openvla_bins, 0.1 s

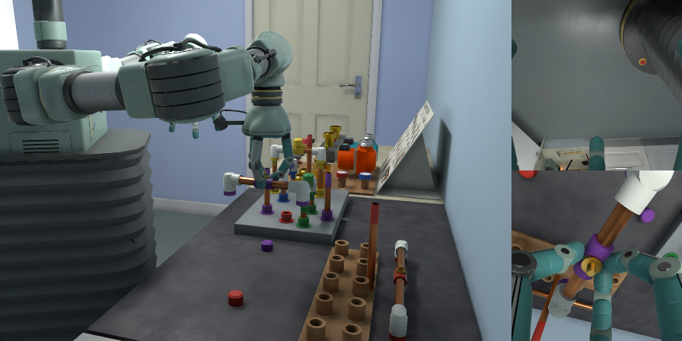R 20 18 899, 0 97 24, 43 -21 88, 15, tips 0 -21 146, 6 11 141, -6 11 142. L -187 -126 1386, 0 97 25, 15 25 -96, 142, tips 0 82 147, 71 -41 147, -71 -41 147. Base. Camera 441, 0 -97 -25

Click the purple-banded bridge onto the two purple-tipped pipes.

134 121 145 128 125 127 0 128 128 128 128 128 128 128 128 128 128 128 128 128 128 128 255 128 128 128 128 128 128 128 128 128 128 128 128
